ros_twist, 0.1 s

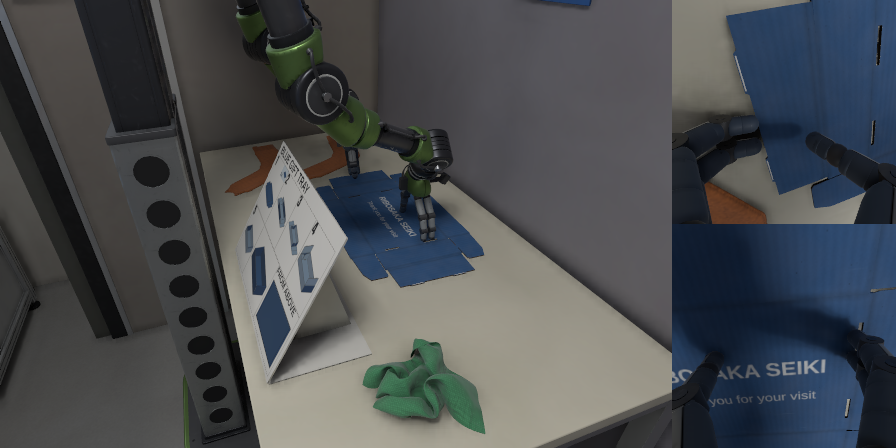R 466 -66 16, 0 0 -100, 0 -100 0, 126, tips 0 -72 145, 12 72 146, -12 73 145. L 415 255 8, 3 -26 -96, -29 -93 24, 41, tips 0 29 129, 12 -31 132, -12 -28 131. Base. Camera -3 -937 625, 24 81 -53, 95 -30 -4

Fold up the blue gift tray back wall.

right_twist: {linear: {x: 0.000, y: 0.000, z: 0.000}, angular: {x: 0.00, y: 0.00, z: 0.00}}
right_gripper: {position: 0.124}
right_thumb: {thumb_x: 0.000, thumb_y: 0.000, thumb_z: 0.000}
right_index: {index_x: 0.000, index_y: 0.000, index_z: 0.000}
right_middle: {middle_x: 0.000, middle_y: 0.000, middle_z: 0.000}
left_twist: {linear: {x: -0.006, y: -0.005, z: 0.007}, angular: {x: -0.04, y: -0.71, z: 0.00}}
left_gripper: {position: 0.037}
left_thumb: {thumb_x: 0.000, thumb_y: 0.000, thumb_z: 0.000}
left_index: {index_x: 0.000, index_y: 0.018, index_z: -0.008}
left_middle: {middle_x: 0.000, middle_y: 0.000, middle_z: 0.000}
cmd_vel: {linear: {x: 0.000, y: 0.000}, angular: {z: 0.00}}
